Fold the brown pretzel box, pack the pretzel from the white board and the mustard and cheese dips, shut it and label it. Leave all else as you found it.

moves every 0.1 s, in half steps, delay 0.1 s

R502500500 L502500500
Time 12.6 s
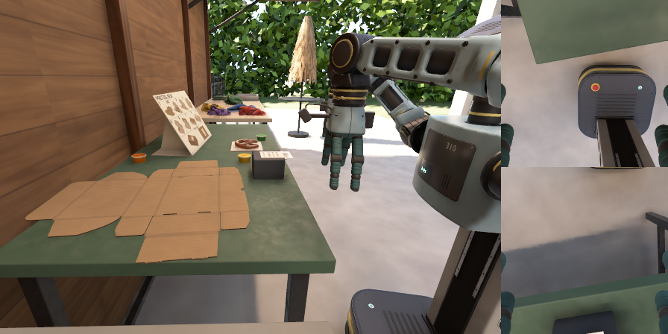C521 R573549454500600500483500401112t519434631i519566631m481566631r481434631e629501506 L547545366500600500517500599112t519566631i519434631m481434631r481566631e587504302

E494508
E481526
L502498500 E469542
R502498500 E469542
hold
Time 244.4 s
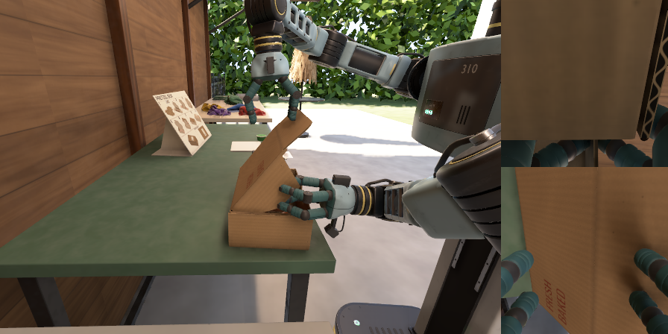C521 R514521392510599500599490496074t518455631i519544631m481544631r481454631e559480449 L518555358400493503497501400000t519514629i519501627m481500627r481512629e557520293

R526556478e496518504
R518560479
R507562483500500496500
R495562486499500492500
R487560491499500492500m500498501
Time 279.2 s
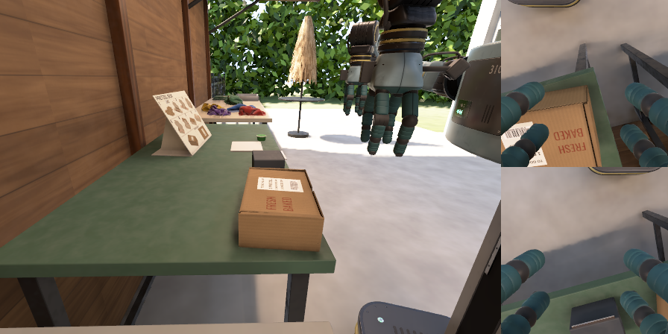C521 R586524452500600500472500404057t519463631i519537631m481537631r481463631e637491504 L556524348500600500472500404059t519537631i519463631m481463631r481537631e578477276

hold
hold
hold
hold
hold
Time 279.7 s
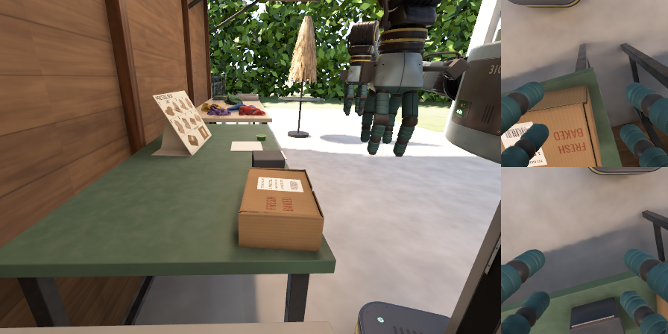C521 R586524452500600500472500404057t519463631i519537631m481537631r481463631e637491504 L556524348500600500472500404059t519537631i519463631m481463631r481537631e578477276

done
